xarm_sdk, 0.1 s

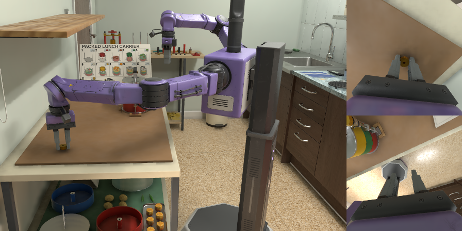R 437 -147 231, 0 1 -100, 29 -96 -1, 39. L 495 597 32, 0 0 -100, 70 71 0, 24. Base. Camera -309 1432 536, 38 -86 -33, -91 -41 2
right.set_servo_cartesian([437.0, -147.0, 231.1, -179.7, -0.3, 16.9])
right.set_gripper_position(356)
left.set_servo_cartesian([495.5, 596.9, 31.8, 179.9, 0.3, 135.3])
left.set_gripper_position(220)
base.move(0.0, 0.0, 0.0)

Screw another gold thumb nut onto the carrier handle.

right.set_servo_cartesian([436.8, -147.5, 231.2, -179.7, -0.3, 16.9])
left.set_servo_cartesian([493.2, 564.0, 59.5, 179.9, 0.3, 141.4])
left.set_gripper_position(0)
